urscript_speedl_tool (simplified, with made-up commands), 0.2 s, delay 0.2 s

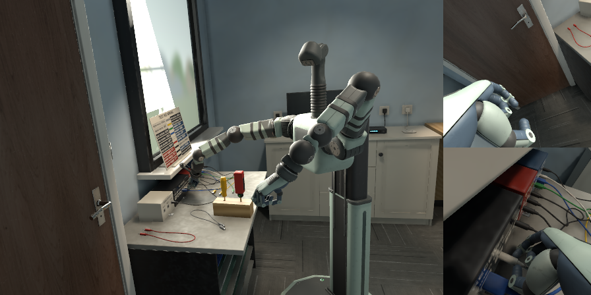R -256 695 1786, -56 83 -6, 31 28 91, 1, tips 6 30 89, 16 49 93, 6 37 53, -8 36 47. L 103 433 913, -2 99 17, 99 0 13, 13, tips 14 -21 91, 14 -58 92, 6 -37 62, -8 -34 56. Base. Camera 739, -2 25 97, 100 8 0

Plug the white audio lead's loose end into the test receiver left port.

right: speedl(in_tool([0.000, 0.000, 0.000, 0.00, 0.00, 0.00]), a=5)
right: rq_move(218)
right: set_thumb([0.023, -0.003, 0.005])
right: set_index([-0.003, 0.017, -0.004])
right: set_middle([0.000, -0.001, 0.022])
right: set_ring([0.000, -0.003, 0.016])
left: speedl(in_tool([0.001, 0.002, -0.001, 0.00, 0.00, 0.00]), a=5)
left: rq_move(211)
left: set_thumb([0.000, 0.000, 0.000])
left: set_index([0.000, 0.000, 0.000])
left: set_middle([0.000, 0.000, 0.000])
left: set_ring([0.000, 0.000, 0.000])
set_base([0.000, 0.000, 0.00])
